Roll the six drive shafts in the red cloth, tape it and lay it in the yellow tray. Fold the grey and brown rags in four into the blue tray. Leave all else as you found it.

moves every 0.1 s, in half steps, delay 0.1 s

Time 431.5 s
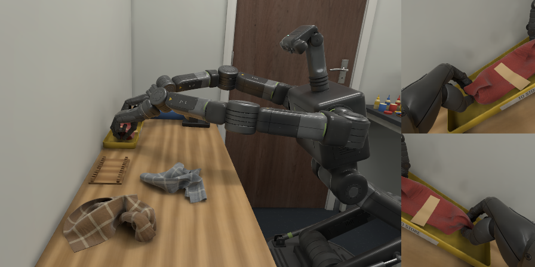C518 R429603580473595485405471487010t516534624i524558626m507559625r490541562l479539556e535557627 L432603532471595511596529500010t515467623i524441625m507442625r490459561l478460556e536564482

Ri499504499m499503500r500500502 Lt500503501i499497500r500500502l500500502
Rr500500502l501500502 Lm500501500r500500502
Ri500499500r500500502 Lt500499500i500501500r500500502
Rt500501500r500499501l500500502 Lr500500502
Rr500499501 Ll501500500
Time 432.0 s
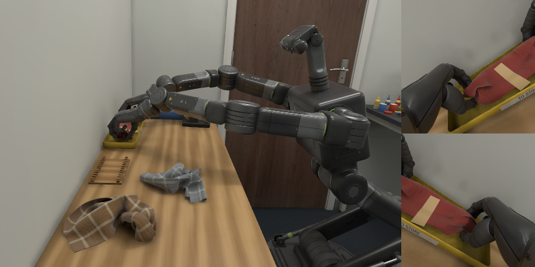C518 R429603580473595485405471487027t515526625i523568625m506568625r490541566l479539559e535557627 L432603532471595511596529500026t515474624i523432626m506432625r490459565l478461560e536564482

Rl500500501 Lr500501501
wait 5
L502498498
hold
L504498499
hold
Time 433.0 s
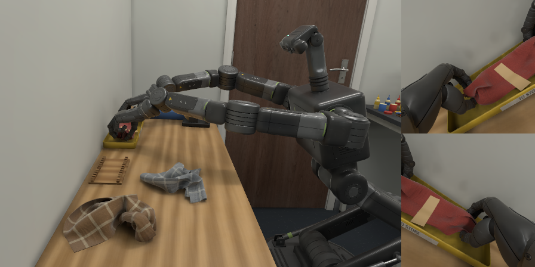C518 R429603580473595485405471487026t515526625i523567625m506568625r490540566l478539560e535557627 L432603532471595511596529500026t515474624i523433625m506432625r490460566l479461560e536564482

hold
R502496500 L503496494
R503496505 L504496491
R502494511 L504494487
R503492515 L505492483
